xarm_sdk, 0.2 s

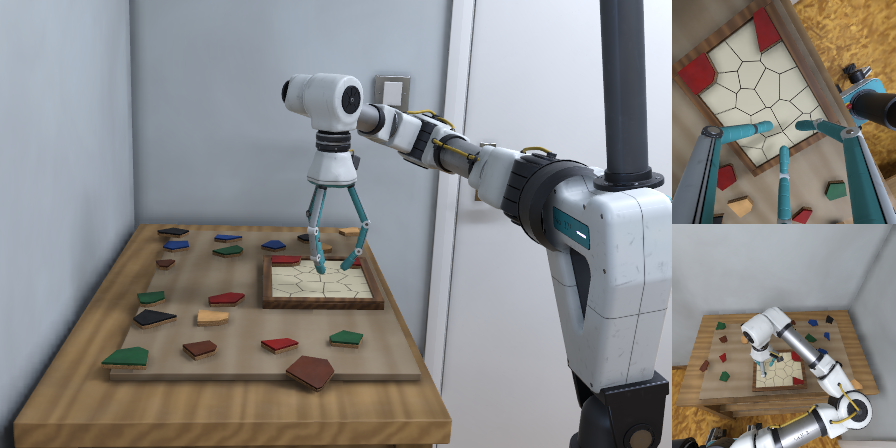R 403 -319 76, -1 0 -100, -44 90 0, 40, tips 0 -26 199, 23 13 200, -23 13 199. Base. Camera 546 936 476, -12 -96 -25, -99 11 4
arm.set_servo_cartesian([403.2, -319.2, 76.2, 179.9, -0.5, -153.8])
arm.set_gripper_position(193)
arm.move_thumb(0.0, -26.1, 199.3)
arm.move_index(22.6, 13.4, 199.6)
arm.move_middle(-22.8, 13.3, 199.5)
base.move(0.0, 0.0, 0.0)

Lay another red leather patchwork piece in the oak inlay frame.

arm.set_servo_cartesian([430.0, -255.9, 75.9, 179.9, -0.1, -162.8])
arm.set_gripper_position(192)
arm.move_thumb(0.0, -26.2, 199.3)
arm.move_index(22.7, 13.5, 199.5)
arm.move_middle(-22.6, 13.3, 199.6)
base.move(0.1, 0.0, 0.0)
